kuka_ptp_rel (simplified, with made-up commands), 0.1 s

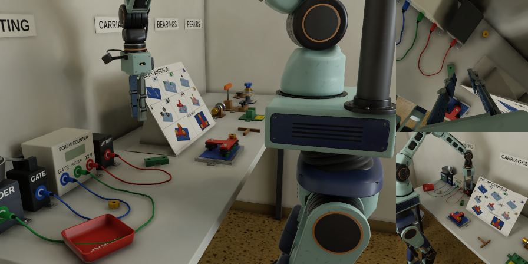R joints -15 46 -41 98 37 48 86, 540 -133 958, 3 -3 -100, 79 -61 5, 36. Torso joints 431. Base. Camera -19 826 1206, 34 -90 -28, -94 -35 -3

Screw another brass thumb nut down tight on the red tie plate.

PTP_REL {A1 1.26, A2 1.29, A3 1.24, A4 -3.47, A5 -0.51, A6 0.83, A7 -2.21}
